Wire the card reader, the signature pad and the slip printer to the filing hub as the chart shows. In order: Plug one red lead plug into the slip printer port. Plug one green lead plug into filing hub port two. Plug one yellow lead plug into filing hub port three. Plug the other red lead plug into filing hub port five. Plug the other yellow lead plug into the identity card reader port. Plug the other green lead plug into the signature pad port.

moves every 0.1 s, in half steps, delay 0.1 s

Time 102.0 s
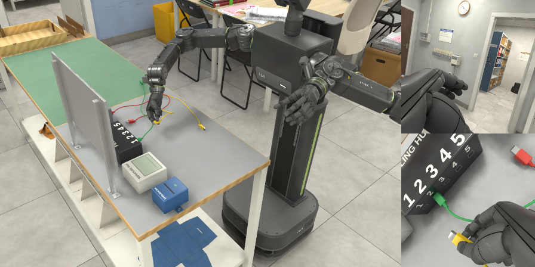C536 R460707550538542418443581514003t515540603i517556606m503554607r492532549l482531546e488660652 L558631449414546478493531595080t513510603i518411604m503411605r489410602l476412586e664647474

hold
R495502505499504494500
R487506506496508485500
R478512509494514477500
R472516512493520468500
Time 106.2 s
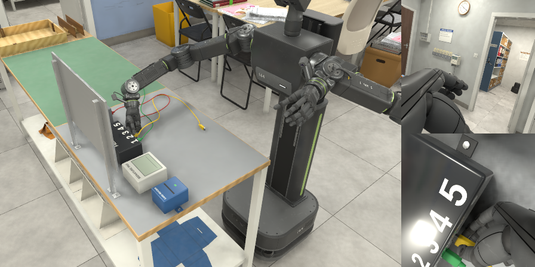C536 R435719543534521408476596513016t514532604i516560606m503559608r492532549l482531546e484671627 L558630449414546478493531595080t513510603i518411604m503411605r489410602l476412586e664647474

Rt498504500i501498500m500499499
R502500502t497509500i501495500m501495498
Rt498508500
Ri500497500
Rm500498499
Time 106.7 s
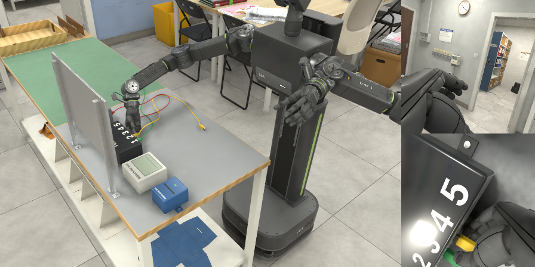C536 R435719542534521408476596513020t513528605i517562606m503559606r492532549l482531546e484671627 L558631449414546478493531595080t513510603i518411604m503411605r489410602l476412586e664647474

hold
Rt500500499i500500499
hold
Rt500499500
hold
R505498505502502498500
R512500510506510499500
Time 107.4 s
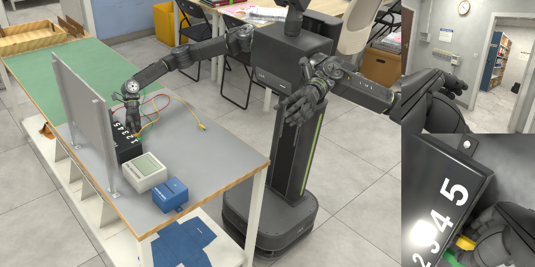C536 R435719542534521408476596513017t512529605i517560605m503557605r492532549l482531546e484671627 L558630449414546478493531595080t513510603i518411604m503411605r489410602l476412586e664647474

R518500515511516498500
R521502518511520498500
R520500515508516499500
R514500511506510499500i501501500e497484518
Re497490506
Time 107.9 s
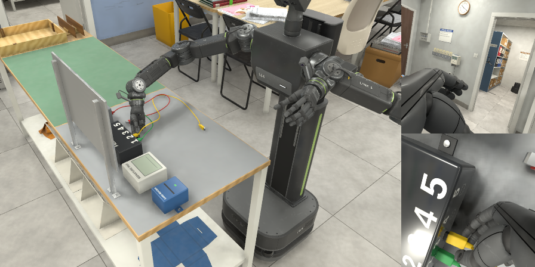C536 R438720545524526406479595521017t512529605i517560605m503557605r492532549l482531546e485670634 L559630449414546478493531595080t513510603i518411604m503411605r489410602l476412586e664647474

hold
hold
hold
Rt501509498i500494500m500493499
Rt503517495i500491500m500492500
Rt503515495
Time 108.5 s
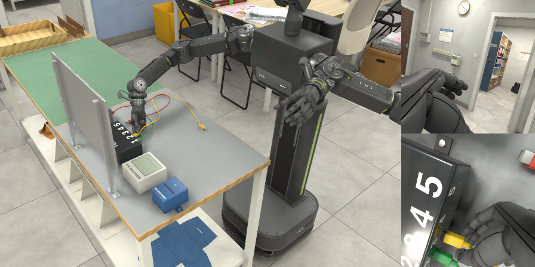C536 R439720545523527407480595523010t513533604i518558605m503554605r492532549l482531546e484668635 L558630449414546478493531595080t513510603i518411604m503411605r489410602l476412586e664647474

Rt502513495m500495501
Rt503518491i499493499m500492499
Rt504520488i499491498m500490497
Ri499489498m501489495
Rt504516490m501489494
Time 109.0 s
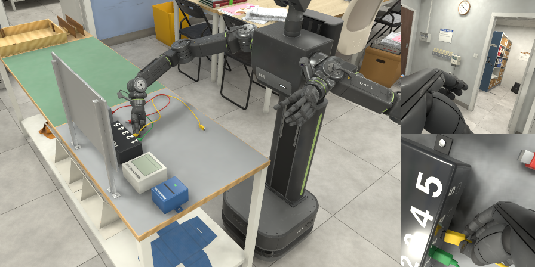C536 R439720545523527407479595523000t514542601i518557607m503550607r492532549l482531546e484668635 L558630449414546478493531595080t513510603i518411604m503411605r489410602l476412586e664647474

Rt504515491i499488497m501491494
Rt504514492m501492495
hold
hold
R505496497
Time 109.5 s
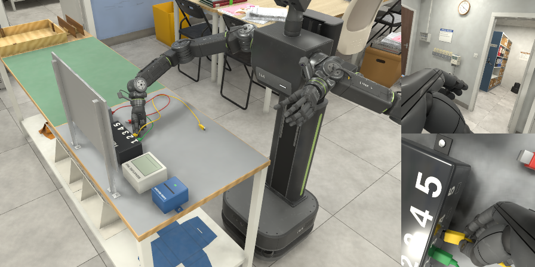C536 R439720546523527407479595523000t515542601i518557607m504549605r492532549l482531546e484668635 L559630449414546478493531595080t513510603i518411604m503411605r489410602l476412586e664647474

R509494493
R509492493
hold
hold
hold
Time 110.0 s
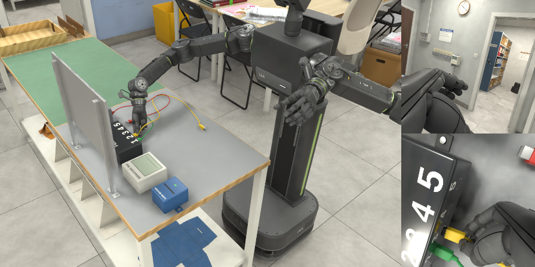C536 R440719545523527406480595523000t516542600i517557607m504549605r492532549l482531546e484668636 L558630449414546478493532595080t513510603i518411604m503411605r489410602l476412586e664647474

hold
R503498494
R503498492
R502498490
R496498489
R492498488
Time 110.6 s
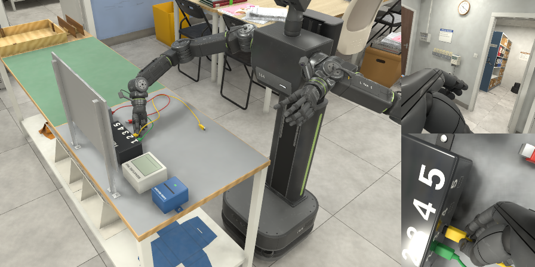C536 R440719544523527407480595523000t516542600i517558607m504549605r492532549l482531546e484668635 L559630449414546478493532595080t513510603i518411604m503411605r489410602l476412586e664647474

R488498486
R486498486
R487498484
R488496486
hold
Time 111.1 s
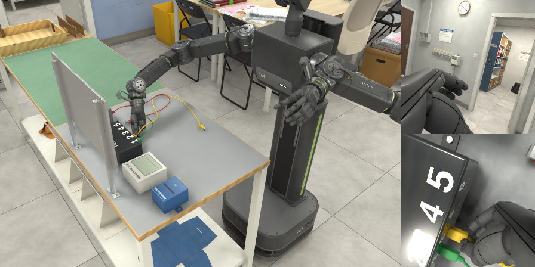C536 R438719543523528407480595523000t515543600i517558607m504550605r492532549l482531546e484668632 L559630449414546478493532595080t513510603i518411604m503411605r489410602l476412586e664647474

R493498491m500499500
R496500489
R493502491m500498499
R493502493t505512493m500495498
R493500495t506512494m500493497
